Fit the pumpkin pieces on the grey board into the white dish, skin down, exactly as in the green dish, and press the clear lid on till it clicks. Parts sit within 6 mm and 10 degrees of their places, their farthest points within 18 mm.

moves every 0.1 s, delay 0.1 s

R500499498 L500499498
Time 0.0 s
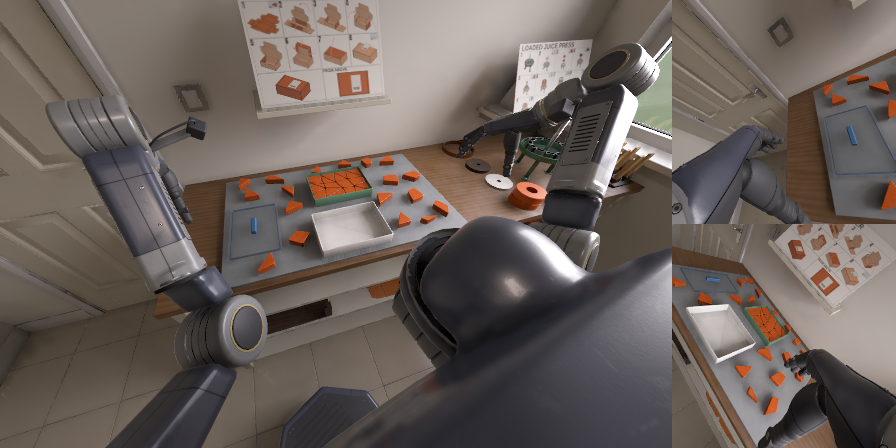C548 R597579370500600500436500577096t515488623i521606624m504606625r487607622l472604602e599582301 L418584338500600500564500423096t515512623i521394624m504394625r487393622l472396602e463587271 E460547

hold
L497499498
L494498497501500500500
L490498496502501500500e490503500
L486497496502502501500e484505499
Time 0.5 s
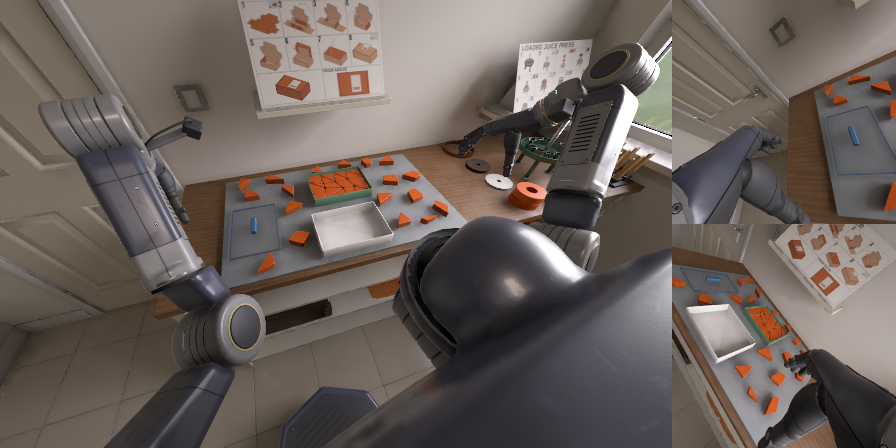C548 R597579370500600500436500577096t515488623i521606624m504606625r487607622l472604602e599582301 L416583337500600501563501423096t515512623i521394624m504394625r487393622l472396602e461587271 E460547

L482496494502502501500e481505499
L479495493503502501500e479505499
L477495491504502501500e476507497
L475494490504503502500e472507495
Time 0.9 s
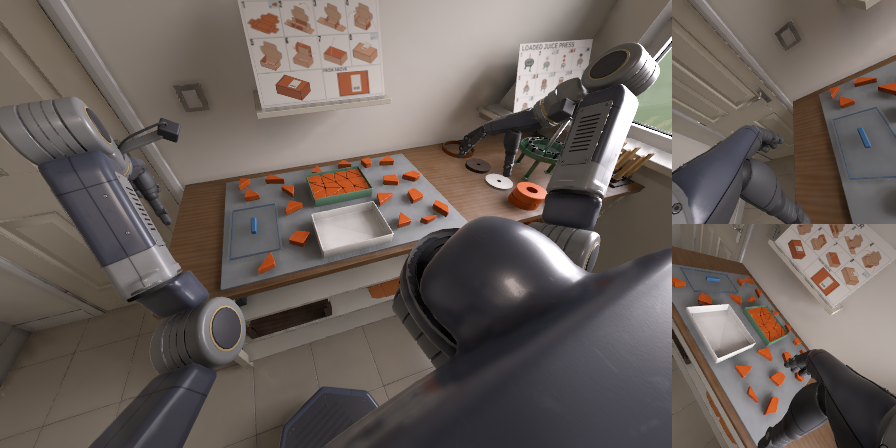C548 R597579370500600500436500577096t515488623i521606624m504606625r487607622l472604602e599582301 L407581335498600505561505421096t515512623i521394624m504394625r487393622l472396602e451590271 E460547

L473494488503504502500e469508493
L472495486503505503500e466508491
L471496483503506504500e465509488
L471497481503507504500e463510485
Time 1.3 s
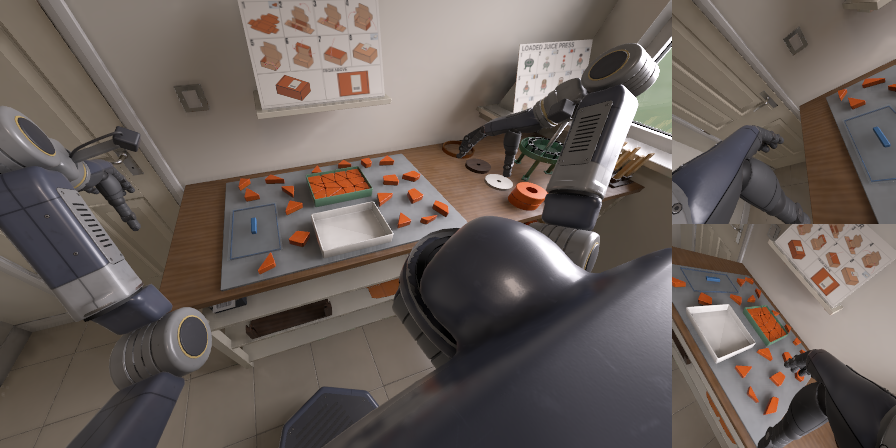C548 R597580370500600500436500577096t515488623i521606624m504606625r487607622l472604602e599582301 L395580330494599510554512417096t515512623i521394624m504394625r487393622l472396602e437594267 E460547

L473499478502508504500e462510482
L475500476501509504500e462510478
L476502474500510504500e462510473
L478504471500510505500e463510469
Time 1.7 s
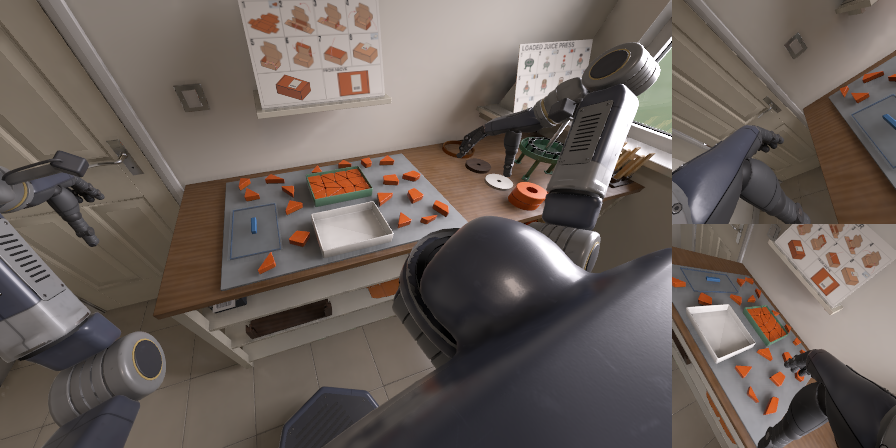C548 R598579370500600500436500577096t515488623i521606624m504606625r487607622l472604602e599582302 L383580321489599513542516411096t515512623i521394624m504394625r487393622l472396602e420598257 E460547

L480505469500510505500e465510466
L481505467500509504500e467509464
L481504464499507503500e469506461
L481502462499504503500e471504459
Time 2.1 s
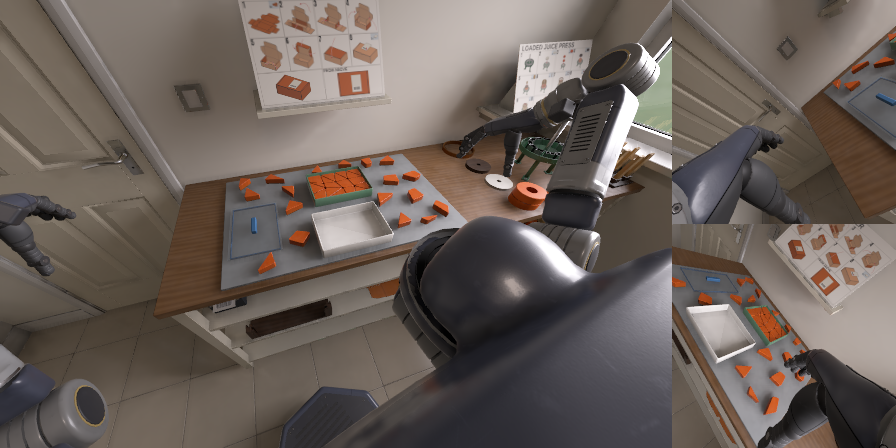C548 R598579370500600500436500577096t515488623i521606624m504606625r487607622l472604602e599582302 L375582309484598514529518406096t515512623i521394624m504394625r487393622l472396602e409602246 E460547

L481501461500501503500e474503457
L481500459500499503500e477502455
L481500458500497503500e480499453
L483501458500496502500e484499452
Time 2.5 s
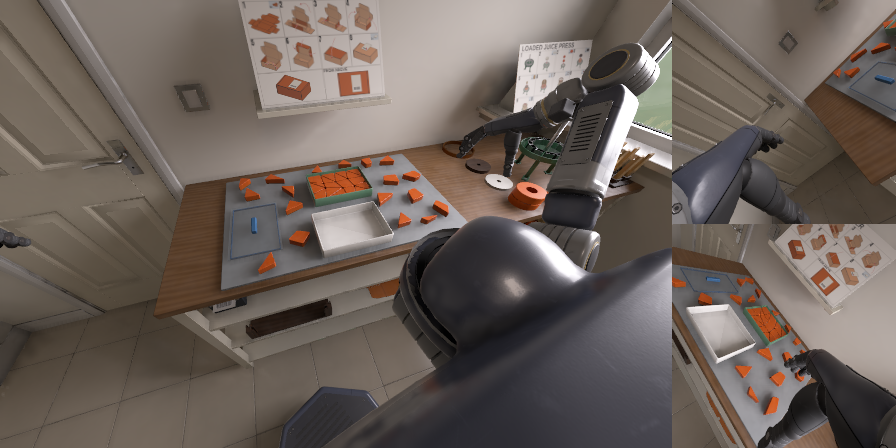C548 R598579370500600500436500577096t515488623i521606624m504606625r487607622l472604602e599582302 L366582290478597513528519406096t515512623i521394624m504394625r487393622l472396602e395603222 E460547

L486503458500496501500e488498452
L490505458499496500500e492498451
L493508458498496499500e496497452
L496510459497496499500e500497453
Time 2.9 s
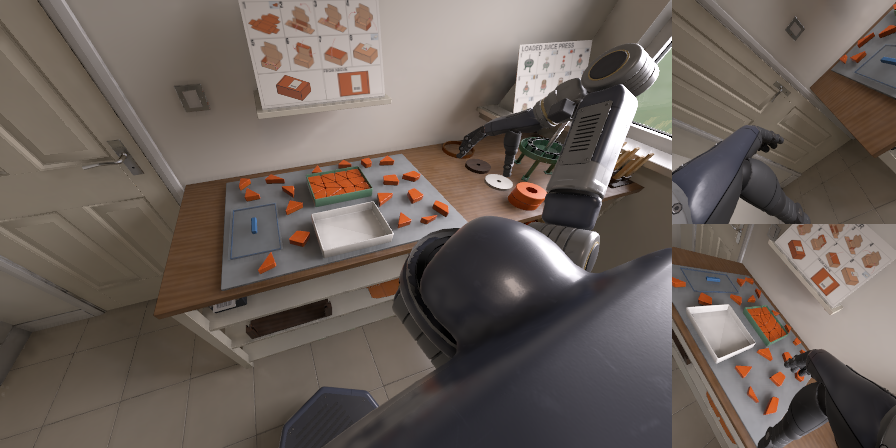C548 R598579370500600500436500577096t515488623i521606624m504606625r487607622l472604602e599582302 L361585273477597510534518408096t515512623i521394624m504394625r487393622l472396602e391603200 E460547

L500512461497496498500e504497455
L503513463498496496500e507498457
L505514465498497495500e510498459
L507514467497497495500e511497462
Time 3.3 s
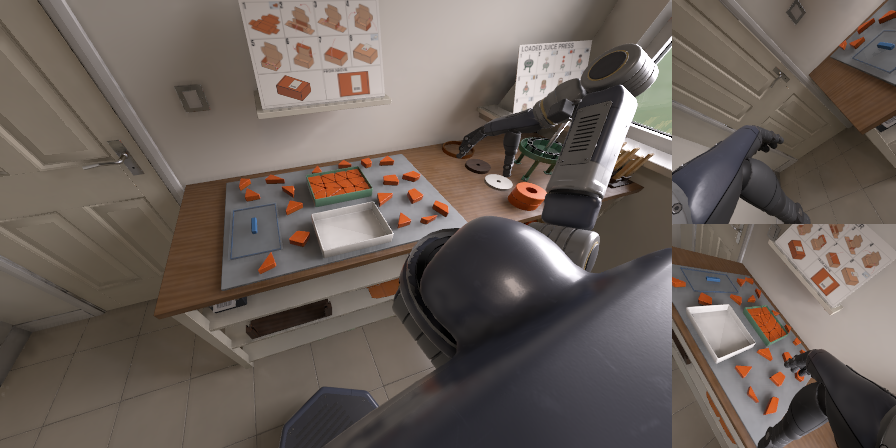C548 R598579370500600500436500577096t515488623i521606624m504606625r487607622l472604602e599582302 L362591257481598506539513409096t515512623i521394624m504394625r487393622l472396602e394602181 E459547

L508514469498497495500e513497465
L510514471498497494500e515498468
L511514474498497494500e516498471
L512513477499497495500e516498475
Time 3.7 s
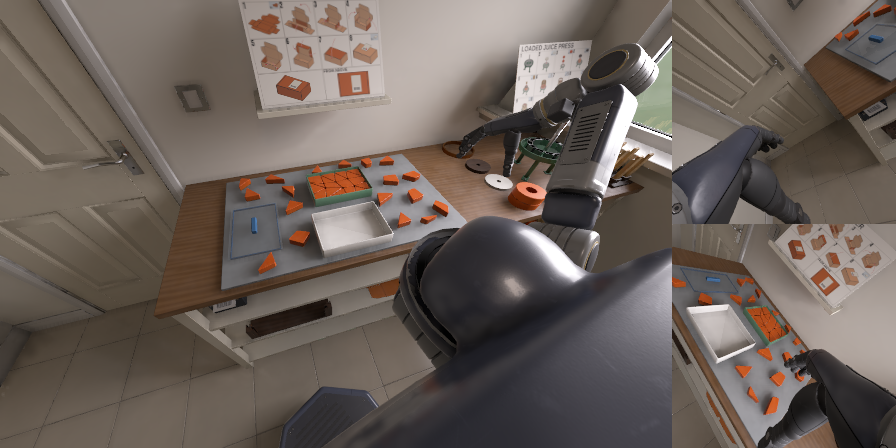C548 R598579370500600500436500577096t515488623i521606624m504606625r487607622l472604602e599582302 L366597244488599502545507411096t515512623i521394624m504394625r487393622l472396602e400601167 E460547

L511511480499498495500e515499478
L511509482499498494500e513498481
L510508484500498495500e512497485
L509507487500498496500e511499487
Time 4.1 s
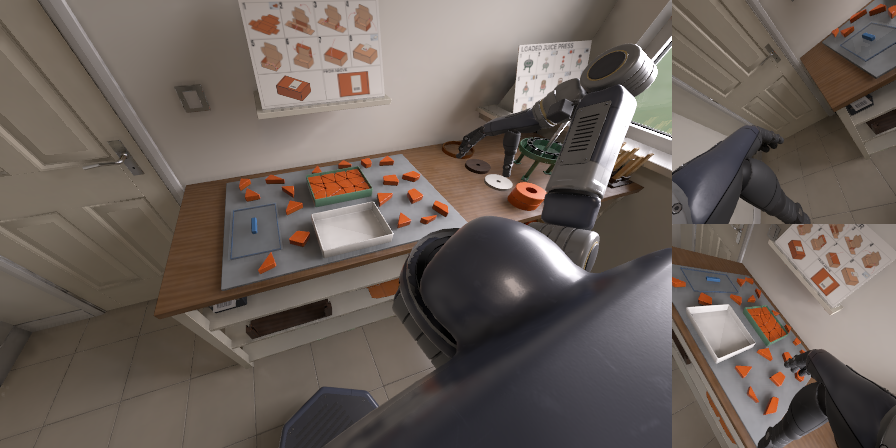C548 R598579370500600500436500577096t515488623i521606624m504606625r487607622l472604602e599582302 L371602237496600500548502412096t515512623i521394624m504394625r487393622l472396602e407600158 E460547

L507506490500498497500e509499490
L506504492500499497500e507499493
L504503494e505498495
Le502499498
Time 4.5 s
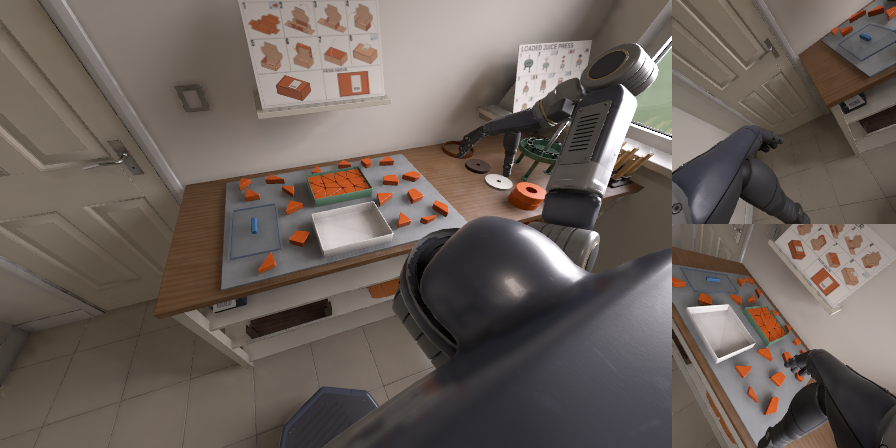C548 R598579370500600500436500577096t515488623i521606624m504606625r487607622l472604602e599582302 L373604233500600500549500413096t515512623i521394624m504394625r487393622l472396602e410600154 E459547

hold
hold
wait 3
L501499498
hold
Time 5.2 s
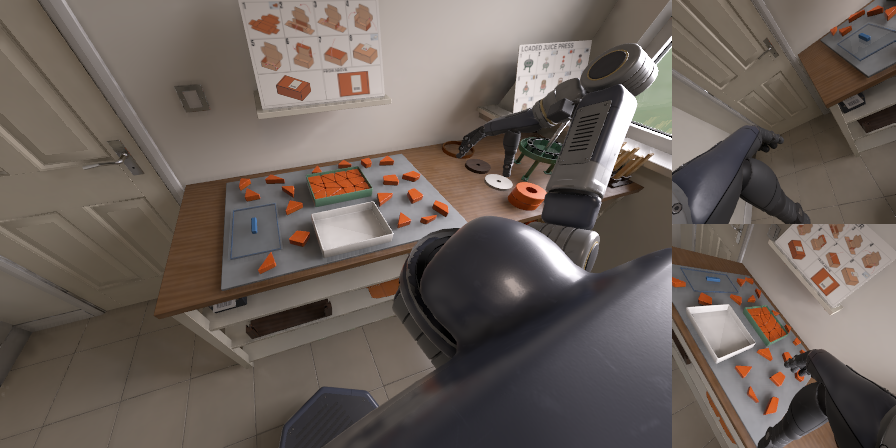C548 R598579370500600500436500577096t515488623i521606624m504606625r487607622l472604602e599582302 L374604233500600500549500413096t515512623i521394624m504394625r487393622l472396602e410600154 E459547

L500500498
hold
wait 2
Li499500500m500513500r500505501
Li497500500m500539491r500528499l501515506
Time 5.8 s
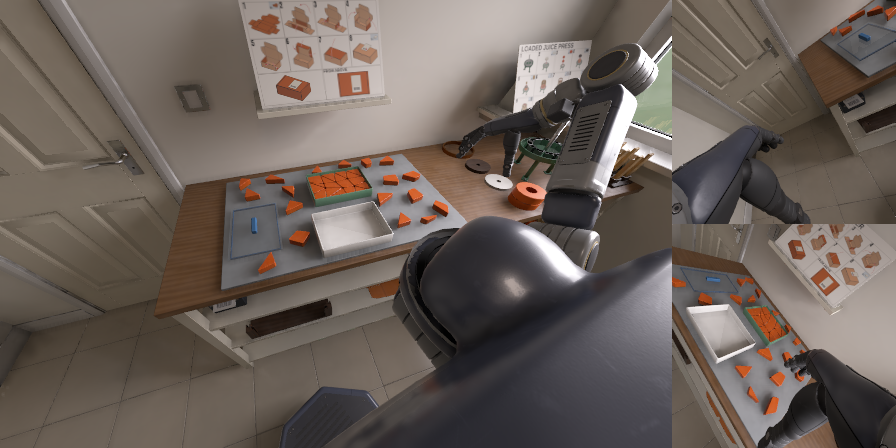C548 R598579370500600500436500577096t515488623i521606624m504606625r487607622l472604602e599582302 L374604233500600500549500413096t515512623i521394624m504394625r487393622l472396602e410600154 E460547

Li495500500m501556468r501560477l505546502
Li495500500m502546454r502559452l507563477
Lm502523460r505534448l506547454
Lm501506479l504519458
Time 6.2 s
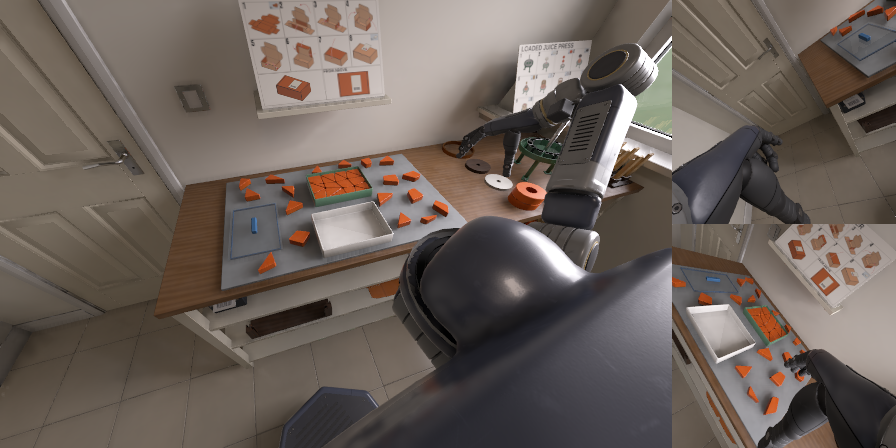C548 R598579370500600500436500577096t515488623i521606624m504606625r487607622l472604602e599582302 L374604233500600500549500413073t515512623i516395624m505454587r490458588l477454594e410600154 E460547

Ll500500480
Lr500499497l501500496
Ll501499497
Ll501500498
Ll500499498
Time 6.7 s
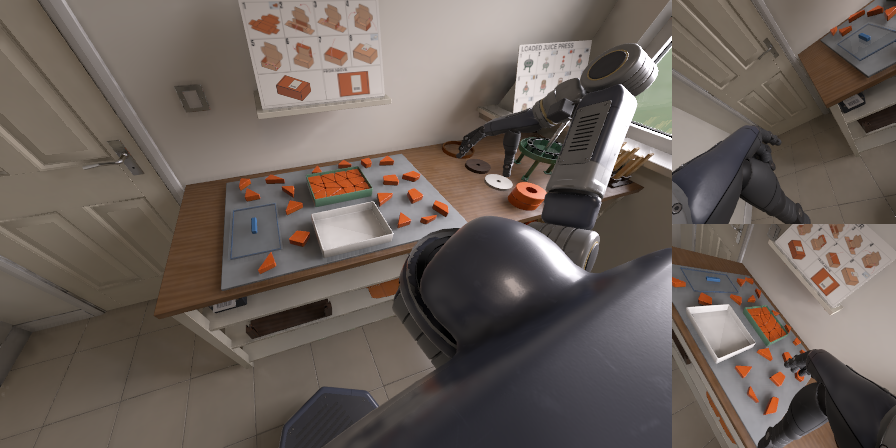C548 R598579370500600500436500577096t515488623i521606624m504606625r487607622l472604602e599582302 L374604233500600500549500413072t515512623i515395624m506457575r490460566l479461561e410600154 E460547

Ll500500499
Ri498500500m500487500r500495501
Ri496500500m500461491r500472499l501485506
Ri495500500m501444468r501440477l505454502
Rm502454454r502442452l507437477
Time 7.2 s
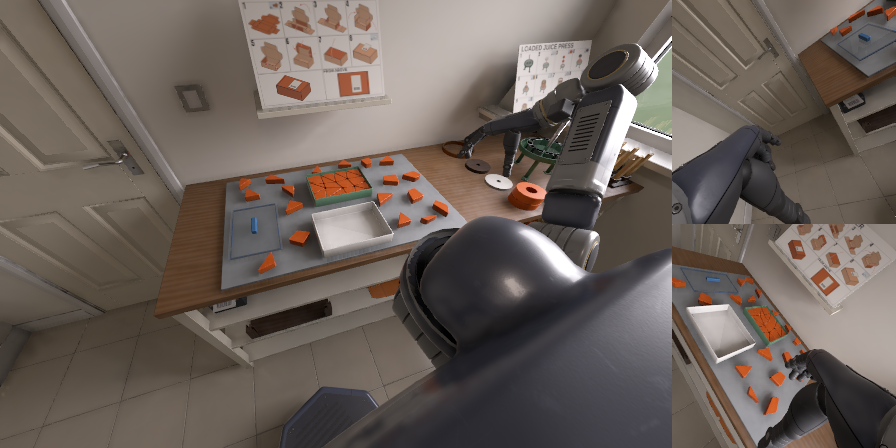C548 R598579370500600500436500577083t515488623i517606624m504566615r485573619l473585609e599582302 L374604233500600500549500413072t515512623i515395624m506457575r490459566l479461560e410600154 E460547

Ri498500500m502477460r505467448l506453454
Rm501494479r502492471l504482457
Rl500499479
Rr500500496l501500495
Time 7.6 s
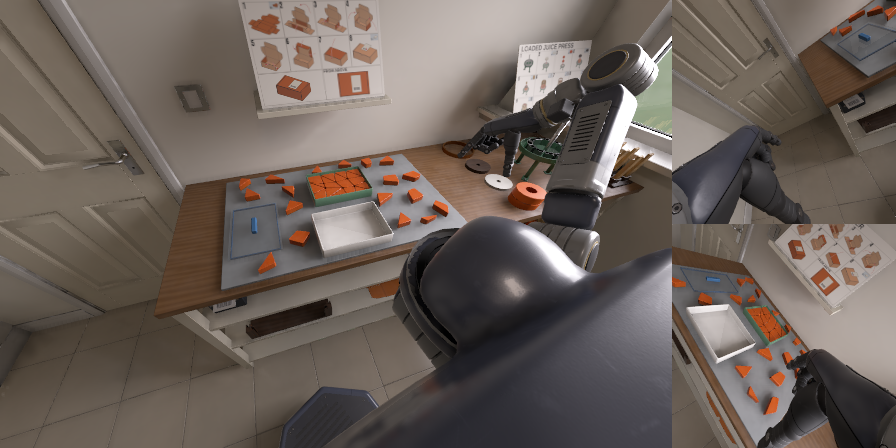C548 R598579370500600500436500577072t515488623i516605624m506544575r490540570l478538563e599582302 L374604233500600500549500413072t515512623i515395624m506457575r490459566l479461560e410600154 E460547

Rl501500498
hold
hold
R499500499t500501500i500499500 Lt500499500i500502501
R492502499t500509501i500491501 Lt500491502i500515502
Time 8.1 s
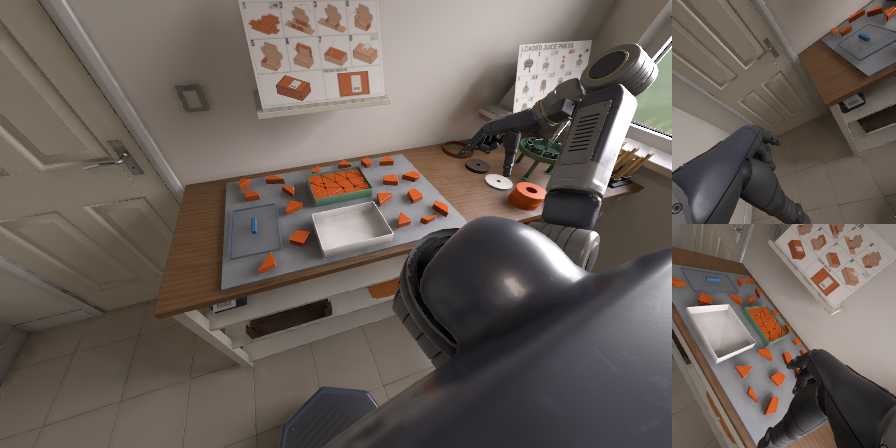C548 R598579370500600500436500577072t515488623i516605624m506544575r490540566l479539560e599582302 L374604233500600500549500413072t515512623i515395624m506457575r490459566l479461560e410600154 E460547

R483505499t500512501i500488501 Lt500488501i500516501
R469509500t500508502i500493502 Lt500492502i500507502
R457513501t500517502i500483502m500500497r500500498l500501498 L500500499500499500500t500483501i500511501m500500498r500500498l500500498
R449515501t500505500i500495500m500500499r500500499l500501500 Lt500497500i500502500m500500499r499500500l500500499
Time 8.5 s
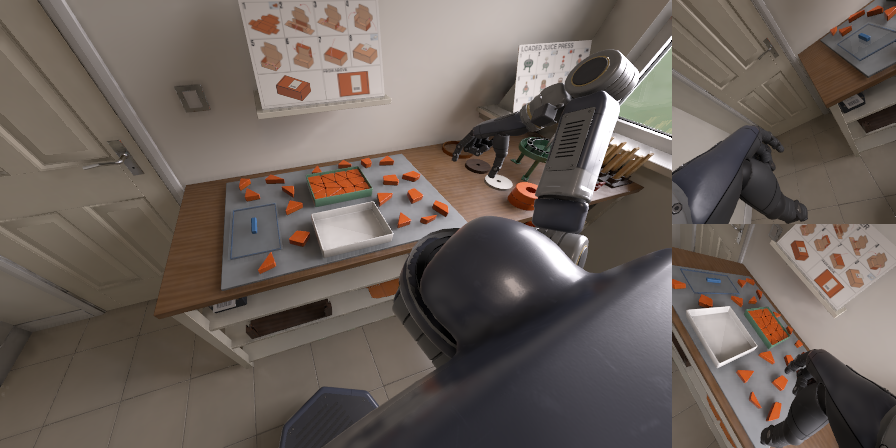C548 R587583371500600500436500577056t515498625i515595626m506544575r490540566l479539560e596589304 L374604233500600500550500413055t515501625i515407627m506457575r490459566l479461560e410600154 E459547

R447516500t500499499i500500499 Lt500501499i500497498l500500501
R446516500t500497499i500504499m500500501r500500501l500500501e486520505 Lt500502499i500495499m500500501r500500501l500500501
R447516501t500505500i500494500e485518505 Lt500495500i500504500
R447517501t501519499i501480499m500500497r500500498l500500498e483517507 L501499498t500479500i501521500m500500497r500500497l500500498
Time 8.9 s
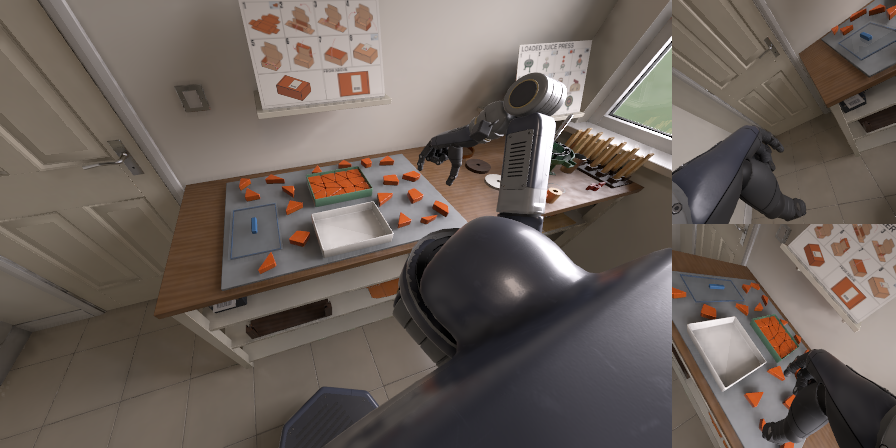C548 R564590372501600500436500577049t515503625i515590626m506544574r490540566l479539560e589598306 L374604233500600500550500413050t515497625i515409626m506457574r490460566l479461560e410600154 E460547

R447517500t500502500i500498500m500500501r499500500l500499500e482516508 Lt500498500i500501500m501500500r500501500l501500500
R447516500t499495500i499508500m500500501r500500501e482514509 Lt500505499i500494499m500500501
R447516501t499490500r500500501l500500501e481512510 Lr500500501l500500501
R447516501e481510511
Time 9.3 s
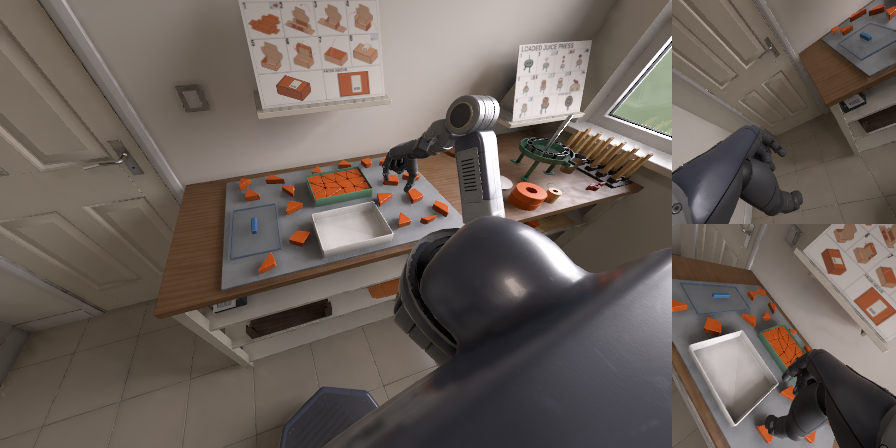C548 R540597373500600500436500577043t515507625i515586626m506544574r490540566l478539560e581604311 L374604233500600500550500414043t515492625i515413626m506457574r490460566l479461559e410600154 E459547

R448516501
R448516501
R447517500
R447517500
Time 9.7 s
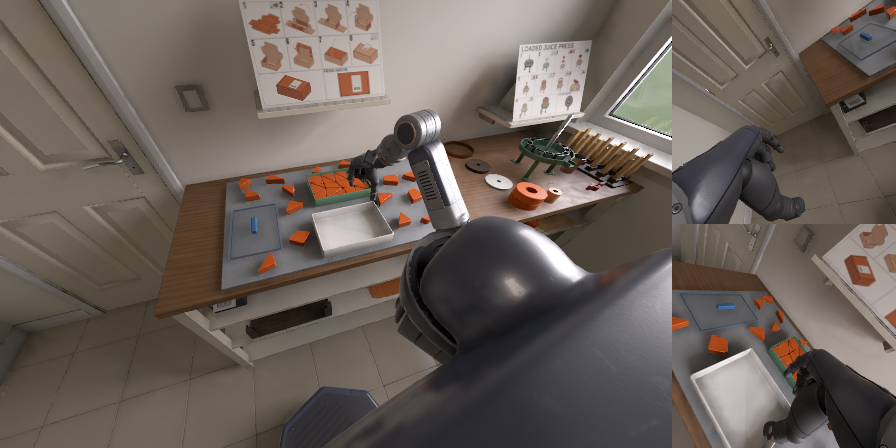C548 R517605374500600500436501577047t515504625i515589626m506544574r490540566l478539560e572607316 L374604233500600500550500414047t515495624i515411625m506456574r490460566l478461560e411600154 E459547

R447516501
R448516501e476500514
R448516501e475499513
R448516501e472499513
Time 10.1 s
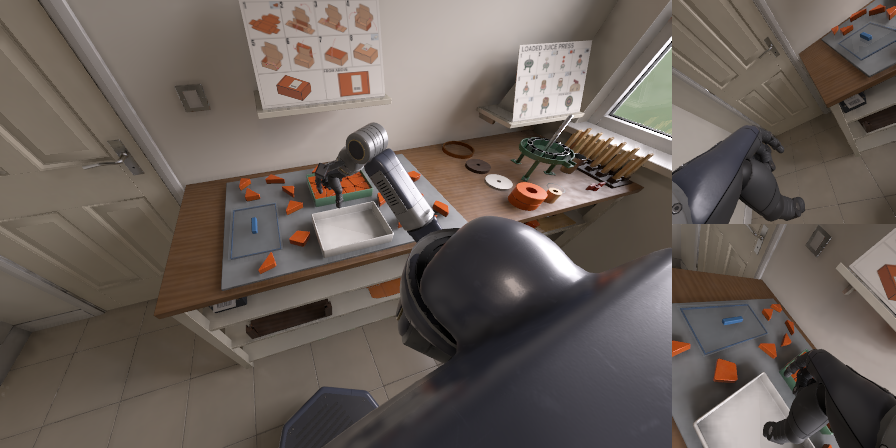C548 R494613375500600499436501577047t515504625i515589626m506544574r490540566l478539560e561608322 L374604233500600500550500414047t515495624i515411625m506456574r490460566l478461560e411600154 E460547

R448516501e470499513
R449516501e470497512
R453514501
R466510500
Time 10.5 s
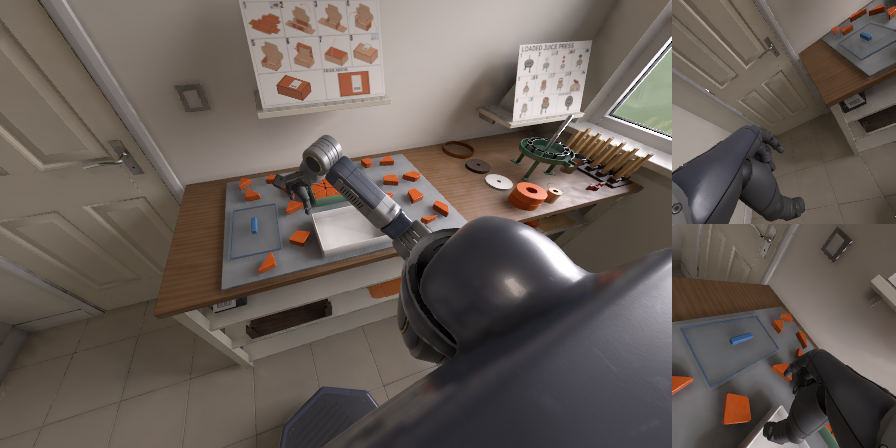C548 R473619376500600499436501577047t515504625i515589626m506544574r490540566l478539560e551607327 L374604233500600500550500414047t515495624i515411625m506456574r490460566l478461560e411600154 E459547

R479506500
R491503500
hold
hold
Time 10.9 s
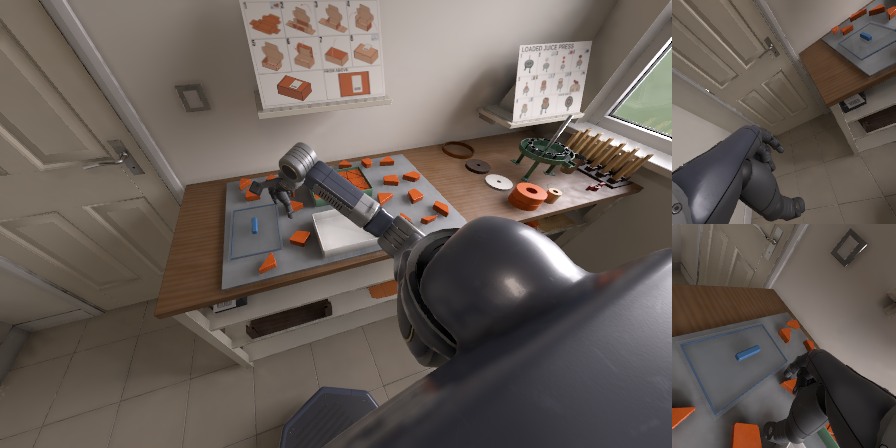C548 R462623376500600500436500577047t515504625i515589626m506544574r490540566l478539560e544606329 L374604233500600500550500414047t515495624i515411625m506456574r490460566l478461560e411600154 E460547

hold
hold
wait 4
R502499499 L502499500
hold
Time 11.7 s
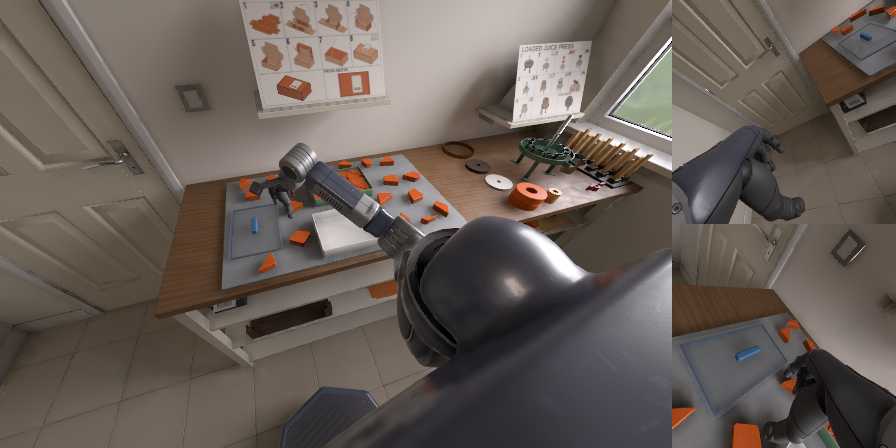C548 R462623376500600500436500577047t515504625i515589626m506544574r490540566l478539560e544606329 L374604233500600500550500414047t515495624i515411625m506456574r490460566l478461560e411600154 E459547

hold
hold
R501499499 B501498498
B506490491
B512480481
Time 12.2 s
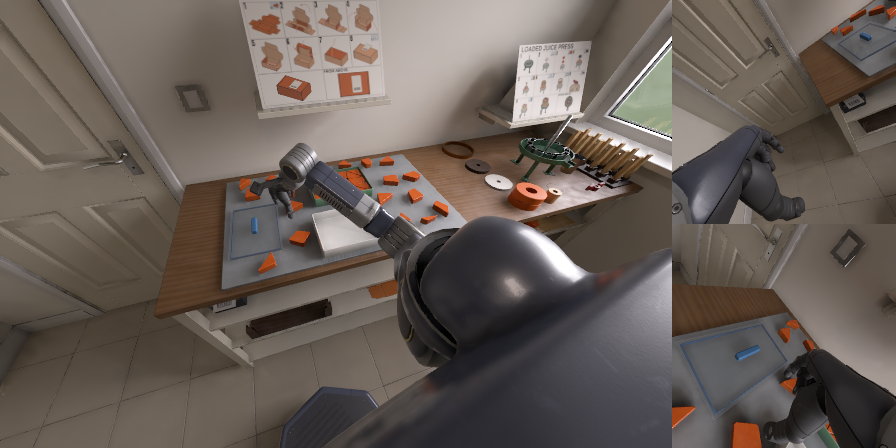C548 R463622376500600500436500577047t515504625i515589626m506544574r490540566l478539560e545606330 L374604233500600500550500414047t515495624i515411625m506456574r490460566l478461560e411600156 E460547

R503502504500500500500 B517469471
B522460462
B526453455
B528448451
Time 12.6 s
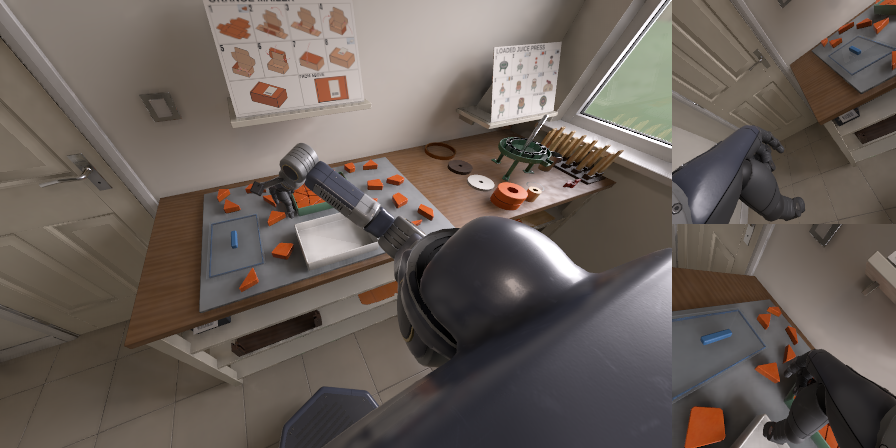C547 R463622377501600501436500577047t515504625i515589626m506544574r490540566l478539560e545606330 L375604234500600500550500413047t515495624i515411625m506456574r490460566l478461560e411600156 E460547

B529445448
L502499498500500500500 B530444447
B529445447
B528448450
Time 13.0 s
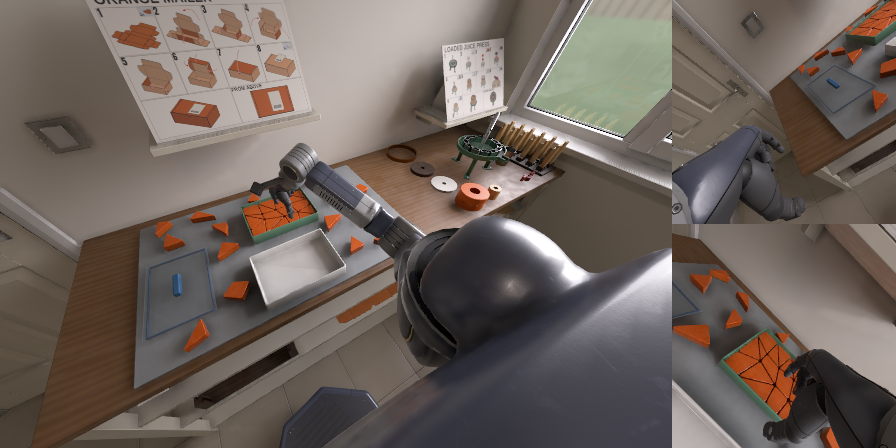C548 R463622376500600500436500577047t515504625i515589626m506544574r490540566l478539560e548606331 L374604233500600500550500413047t515495624i515411625m506456574r490460566l478461560e411600159 E460547

B525453455
B522460462
B517469471
B512479480
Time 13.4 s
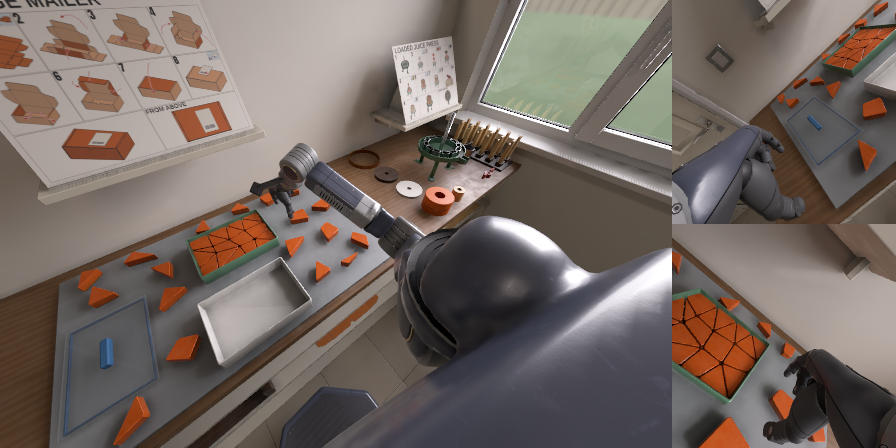C548 R463623375500600500436500577047t515504625i515589626m506544574r490540566l478539560e545606328 L374604232500600499550500413047t515495624i515411625m506456574r490460566l478461560e410600155 E459547

B506490490
hold
hold
hold
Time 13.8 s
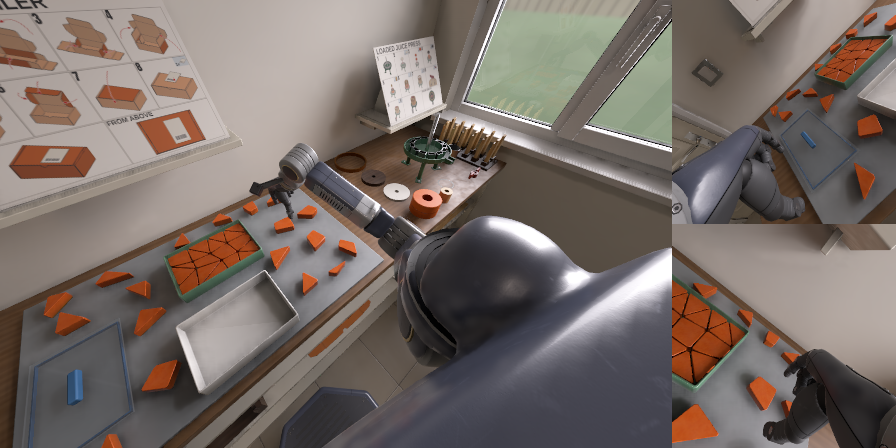C548 R462622375500600500436500577047t515504625i515589626m506544574r490540566l478539560e544606328 L374604232500600500550500413047t515495624i515411625m506456574r490460566l478461560e411600153 E459547

hold
hold
hold
L501499499
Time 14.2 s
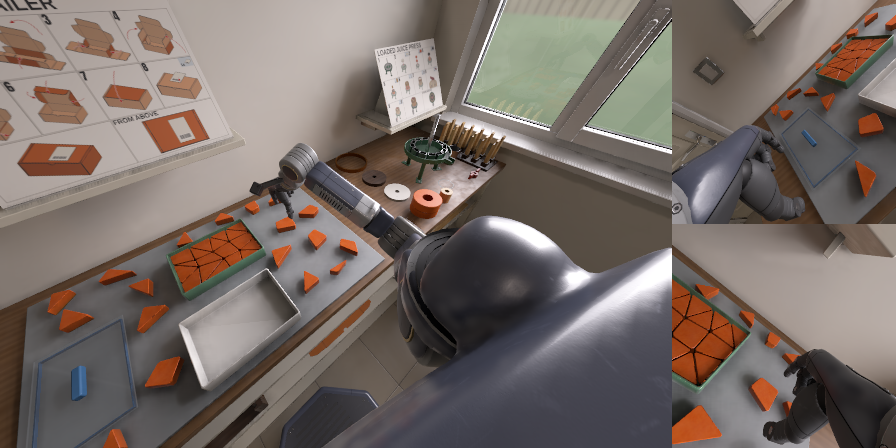C548 R463623376500600500436500577047t515504625i515589626m506544574r490540566l478539560e544606329 L374604233500600500550500413047t515495624i515411625m506456574r490460566l478461560e411600154 E460547

hold
hold
L501500500
L501501507
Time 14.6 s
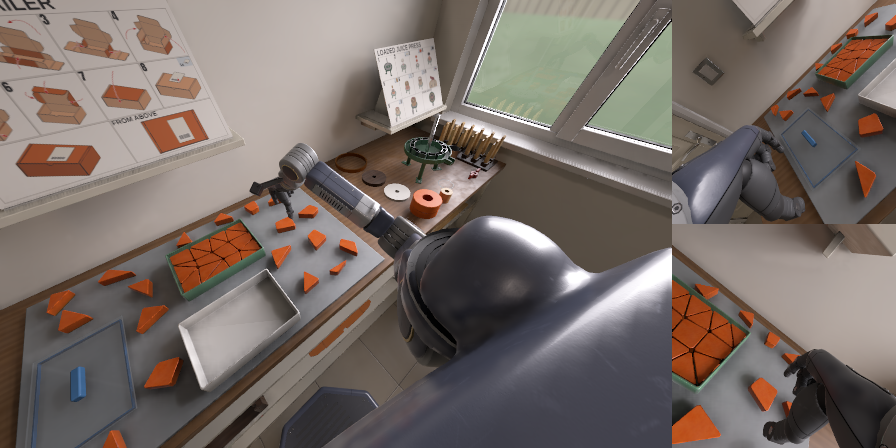C548 R463622376500600500436500577047t515504625i515589626m506544574r490540566l478539560e544606329 L374604233500600500550500413047t515495624i515411625m506456574r490460566l478461560e411600154 E460547

L501503516500499500500
L500507528500498500500
L500510539500497500500
L500512545500497500500
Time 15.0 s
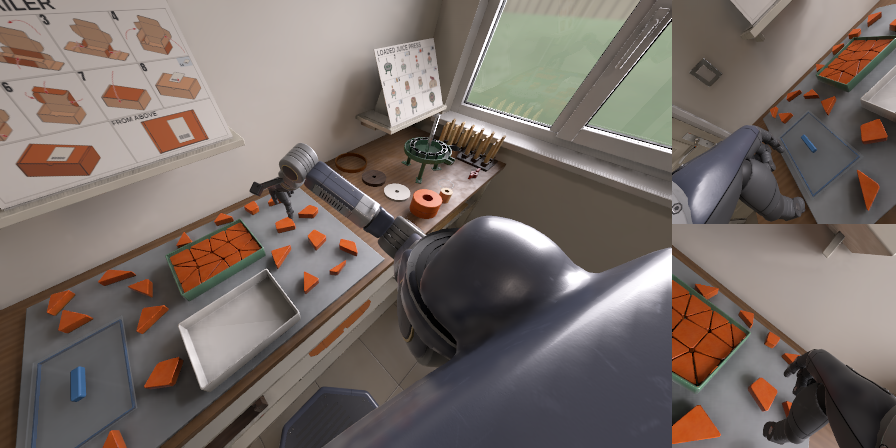C548 R462622376500600500436500577047t515504625i515589626m506544574r490540566l478539560e544606329 L374606242500600500552500414047t515495624i515411625m506456574r490460566l478461560e404600161 E459547

L500512548500496501500
L500512548501496501500e477495533
L501512548501497501500
L500512548500497500500
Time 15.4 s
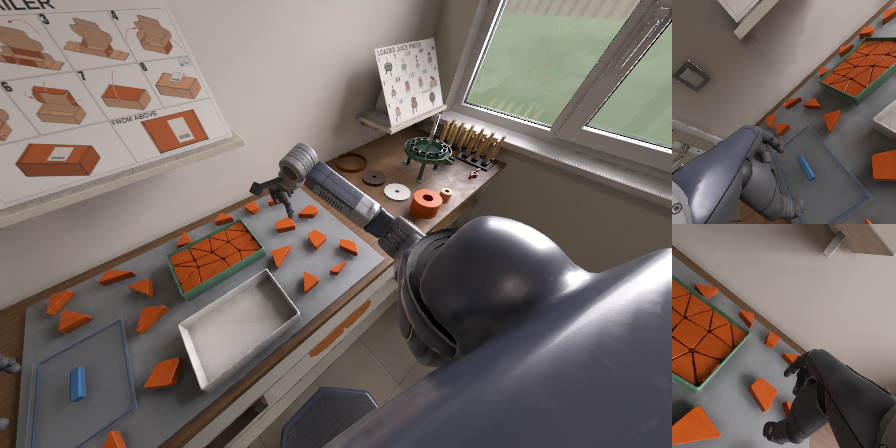C548 R463623376500600500436500577047t515504625i515589626m506544574r490540566l478539560e544606329 L374612263500600500556500417047t515495624i515411625m506456574r490460566l478461560e394598175 E460547

L500512548500496500500
L500512548501496501500
L500512547501497501500e490495540
L500511545501497501500e492493539
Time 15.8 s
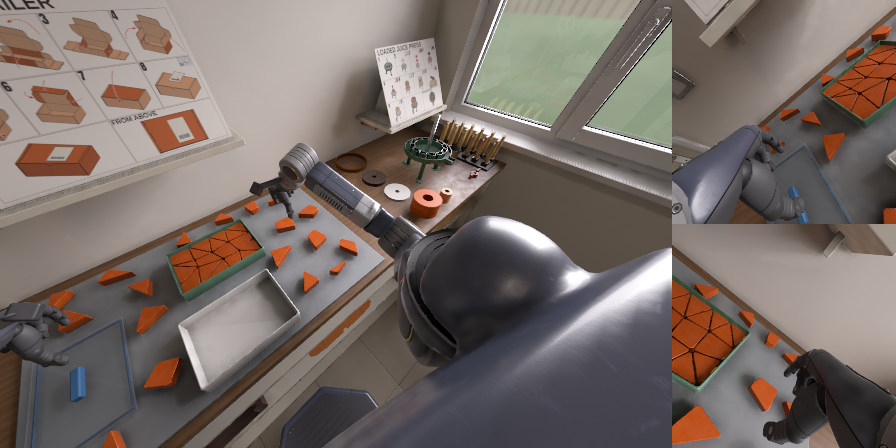C548 R463622376500600500436500577047t515504625i515589626m506544574r490540566l478539560e544606328 L374618285500600500560500420047t515495624i515411625m506456574r490460566l478461560e389597193 E460547

L500510542501497500500
L500508531501498500500
L500505520500498501500
L500501508
